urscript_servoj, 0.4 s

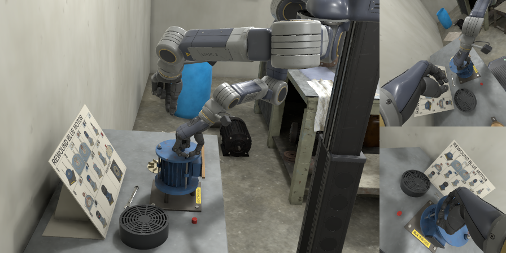R joints -5 5 -45 93 -21 -65 41, 398 51 193, 4 1 -100, 97 24 5, 2, tips 19 33 107, 19 55 109, 6 45 62, -10 43 56, -22 42 50. L joints 62 100 -101 95 131 -57 -62, 447 195 422, 0 0 -100, -16 99 0, 3, tips 15 -38 125, 23 -55 125, 6 -56 125, -10 -40 66, -21 -39 59. Torso joints 820. Base. Camera 406 1308 898, -1 -90 -43, -100 -2 5
servoj([-0.0934, 0.0846, -0.7804, 1.6282, -0.3742, -1.1375, 0.7138]) # right
rq_move(251) # right
set_thumb([0.019, 0.033, 0.107]) # right
set_index([0.019, 0.055, 0.109]) # right
set_middle([0.006, 0.045, 0.062]) # right
set_ring([-0.010, 0.043, 0.056]) # right
set_little([-0.022, 0.042, 0.050]) # right
servoj([1.0771, 1.7370, -1.7576, 1.6645, 2.2918, -0.9954, -1.0815]) # left
rq_move(247) # left
set_thumb([0.015, -0.038, 0.125]) # left
set_index([0.023, -0.055, 0.125]) # left
set_middle([0.006, -0.056, 0.125]) # left
set_ring([-0.010, -0.040, 0.066]) # left
set_little([-0.021, -0.039, 0.059]) # left
set_torso([0.820])
set_base([0.000, 0.000, 0.0000])

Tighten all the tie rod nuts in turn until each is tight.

servoj([-0.0940, 0.0839, -0.7805, 1.6271, -0.3753, -1.1357, 0.7166]) # right
rq_move(226) # right
set_thumb([0.018, 0.029, 0.107]) # right
set_index([0.017, 0.065, 0.108]) # right
set_middle([0.006, 0.044, 0.068]) # right
set_ring([-0.010, 0.041, 0.060]) # right
set_little([-0.022, 0.040, 0.053]) # right
servoj([1.0780, 1.7370, -1.7575, 1.6658, 2.2917, -0.9949, -1.0813]) # left
set_middle([0.006, -0.057, 0.125]) # left
set_base([0.000, 0.000, -0.0001])
